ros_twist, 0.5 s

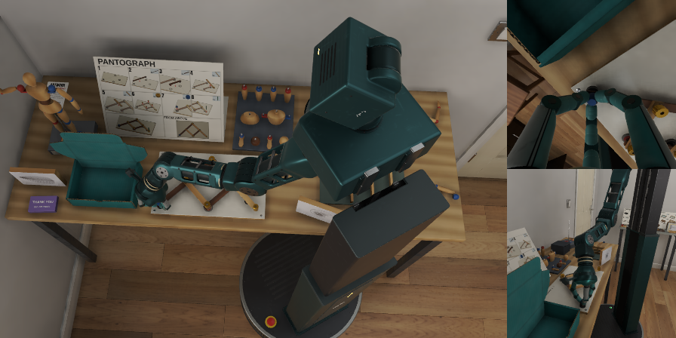R 376 380 846, 0 1 -100, -10 -100 -1, 11, tips 0 -13 151, 13 8 151, -12 7 151. Base. Camera -245 355 2328, 36 -19 -92, -48 -88 0

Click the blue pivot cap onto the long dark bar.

twist: {linear: {x: 0.000, y: 0.000, z: -0.009}, angular: {x: 0.00, y: 0.00, z: 0.00}}
gripper: {position: 0.000}
thumb: {thumb_x: 0.000, thumb_y: 0.000, thumb_z: 0.000}
index: {index_x: 0.000, index_y: 0.000, index_z: 0.000}
middle: {middle_x: 0.000, middle_y: 0.002, middle_z: 0.000}
cmd_vel: {linear: {x: 0.000, y: 0.000}, angular: {z: 0.000}}
